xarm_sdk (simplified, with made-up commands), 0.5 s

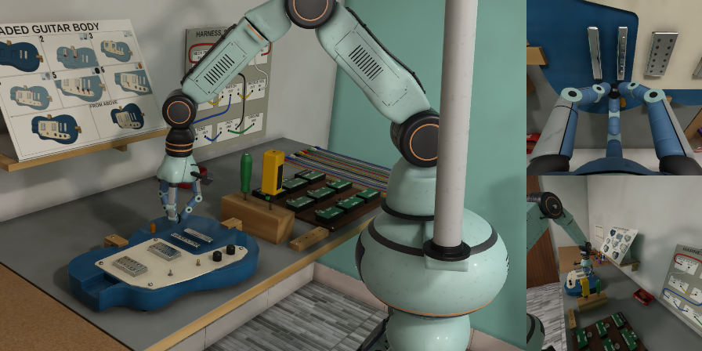R 493 120 57, 1 0 -100, 82 57 1, 13, tips 0 -15 146, 12 8 146, -13 7 146. Base. Camera 53 1299 626, 19 -92 -34, -97 -23 7
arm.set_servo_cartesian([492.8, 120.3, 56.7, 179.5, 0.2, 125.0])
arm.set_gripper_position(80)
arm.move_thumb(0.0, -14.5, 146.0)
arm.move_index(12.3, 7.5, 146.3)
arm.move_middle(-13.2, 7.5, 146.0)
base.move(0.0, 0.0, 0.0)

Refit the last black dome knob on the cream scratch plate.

arm.set_servo_cartesian([419.6, 208.4, 59.8, 179.6, 0.0, 125.0])
arm.set_gripper_position(0)
arm.move_thumb(0.0, 5.5, 134.9)
arm.move_index(-13.6, -8.3, 127.2)
arm.move_middle(11.7, -7.0, 128.2)
base.move(0.1, 0.0, 0.0)
